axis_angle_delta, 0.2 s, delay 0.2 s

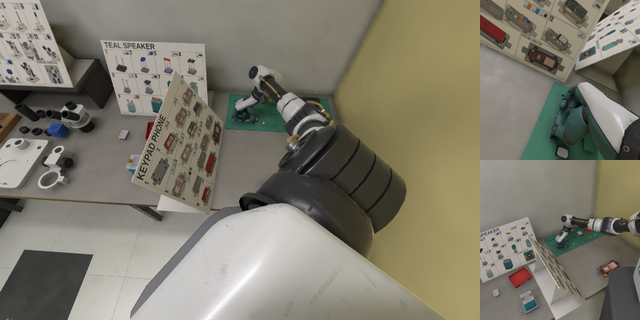R 399 -516 8, -16 17 -97, 85 53 -5, 5, tips 18 33 106, 18 62 108, 7 43 74, -10 40 66, -21 39 60. Base. Head -50 60. Camera 34 -57 684, 32 -38 -87, -76 -64 0

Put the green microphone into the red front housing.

position: 0.0 0.0 -0.1; rotation: -0.15 -0.07 -0.99 0.3; gripper: 0.0; thumb: 0.0 0.4 0.0; index: 0.1 -0.5 0.0; middle: 0.0 0.0 -0.1; ring: 0.0 0.0 0.0; little: 0.0 0.0 0.0
base: 0.0 0.0 0.0
head: 0.0 -0.1
